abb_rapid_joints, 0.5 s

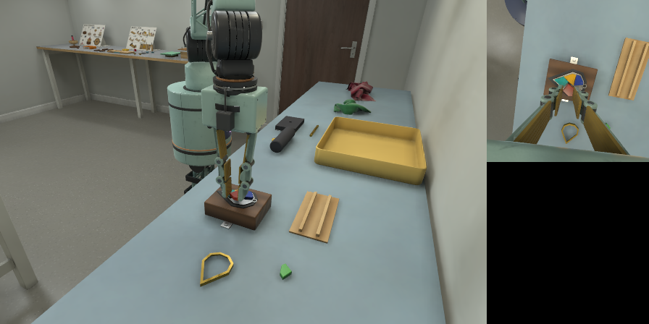R joints 53 41 105 0 33 33, 488 -603 82, 0 0 -100, 100 8 0, 28. Torso joints 162. Camera 759 -1137 462, -38 81 -46, 90 43 2
MoveAbsJ [52.7,41.3,105.5,-0.2,33.4,33.0], vmax, fine, tool0;
g_MoveTo 27.6;
Set_torso [162.2];

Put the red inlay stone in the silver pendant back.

MoveAbsJ [52.6,41.6,105.6,-0.3,32.7,33.2], vmax, fine, tool0;
g_MoveTo 25.7;
